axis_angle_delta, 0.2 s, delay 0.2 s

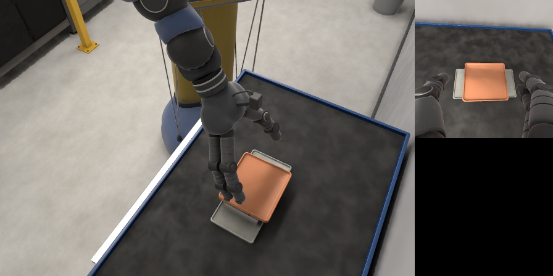R 843 -128 108, 45 36 -82, 66 -75 3, 150, tips 0 -87 177, 15 86 178, -15 85 179. Camera 1174 -307 697, -57 14 -81, 25 97 -1

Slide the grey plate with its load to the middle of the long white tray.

position: -2.7 -0.1 3.9; rotation: 0.28 0.08 -0.96 8.2; gripper: 15.0; thumb: 0.0 0.0 0.0; index: 0.0 0.0 0.0; middle: 0.0 0.0 0.0
